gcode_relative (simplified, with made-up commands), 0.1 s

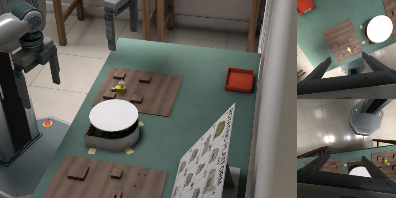R 439 -283 192, 0 0 -100, 0 100 0, 128. L 519 60 227, 0 0 -100, 0 -100 0, 128. Base. Camera 1326 -1112 1093, -40 67 -63, 86 51 -2

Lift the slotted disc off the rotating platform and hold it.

G4 P0
